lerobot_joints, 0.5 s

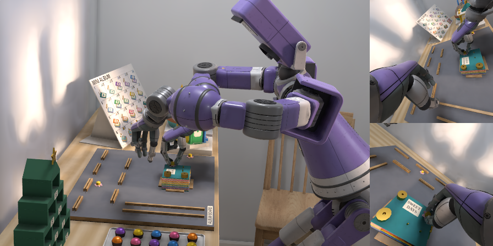R joints 117 20 -100 118 46 -89 101, 467 24 82, 0 -1 -100, 100 0 0, 6, tips 16 35 124, 23 59 126, 6 53 124, -10 41 60. L joints 136 66 -105 97 114 -56 -31, 534 255 180, 0 0 -100, -58 82 0, 32, tips 15 -23 124, 23 -70 125, 6 -70 125, -10 -40 66. Torso joints 380. Base. Camera 365 1854 763, 4 -96 -28, -100 -5 6
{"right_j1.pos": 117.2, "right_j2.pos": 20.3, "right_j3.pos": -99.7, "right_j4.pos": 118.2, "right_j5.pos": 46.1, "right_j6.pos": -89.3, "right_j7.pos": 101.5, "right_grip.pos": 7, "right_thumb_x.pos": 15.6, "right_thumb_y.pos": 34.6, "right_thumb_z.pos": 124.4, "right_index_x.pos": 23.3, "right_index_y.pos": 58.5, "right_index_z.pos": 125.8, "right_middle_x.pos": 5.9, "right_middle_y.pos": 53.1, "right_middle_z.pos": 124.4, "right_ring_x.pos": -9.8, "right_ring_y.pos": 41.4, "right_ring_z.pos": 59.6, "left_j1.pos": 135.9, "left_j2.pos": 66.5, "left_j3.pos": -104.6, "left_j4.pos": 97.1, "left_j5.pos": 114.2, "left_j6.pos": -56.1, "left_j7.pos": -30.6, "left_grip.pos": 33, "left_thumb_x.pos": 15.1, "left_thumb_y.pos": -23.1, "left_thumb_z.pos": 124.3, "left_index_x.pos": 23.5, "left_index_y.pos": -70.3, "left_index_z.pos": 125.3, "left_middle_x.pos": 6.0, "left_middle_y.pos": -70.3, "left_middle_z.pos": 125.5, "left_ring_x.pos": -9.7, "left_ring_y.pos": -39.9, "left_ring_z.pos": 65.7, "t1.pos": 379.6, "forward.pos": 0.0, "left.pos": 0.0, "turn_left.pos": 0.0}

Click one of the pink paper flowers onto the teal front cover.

{"right_j1.pos": 116.6, "right_j2.pos": 20.3, "right_j3.pos": -100.1, "right_j4.pos": 118.0, "right_j5.pos": 45.3, "right_j6.pos": -89.1, "right_j7.pos": 101.7, "right_grip.pos": 0, "right_thumb_x.pos": 16.8, "right_thumb_y.pos": 38.9, "right_thumb_z.pos": 123.5, "right_index_x.pos": 22.5, "right_index_y.pos": 54.1, "right_index_z.pos": 124.4, "right_middle_x.pos": 5.9, "right_middle_y.pos": 52.5, "right_middle_z.pos": 124.2, "right_ring_x.pos": -9.8, "right_ring_y.pos": 41.4, "right_ring_z.pos": 59.7, "left_j1.pos": 135.9, "left_j2.pos": 66.5, "left_j3.pos": -104.6, "left_j4.pos": 97.1, "left_j5.pos": 114.2, "left_j6.pos": -56.1, "left_j7.pos": -30.6, "left_grip.pos": 33, "left_thumb_x.pos": 15.5, "left_thumb_y.pos": -22.8, "left_thumb_z.pos": 124.3, "left_index_x.pos": 23.3, "left_index_y.pos": -69.9, "left_index_z.pos": 125.3, "left_middle_x.pos": 6.0, "left_middle_y.pos": -70.3, "left_middle_z.pos": 125.4, "left_ring_x.pos": -9.8, "left_ring_y.pos": -40.2, "left_ring_z.pos": 65.4, "t1.pos": 379.6, "forward.pos": -0.1, "left.pos": 0.0, "turn_left.pos": 0.0}
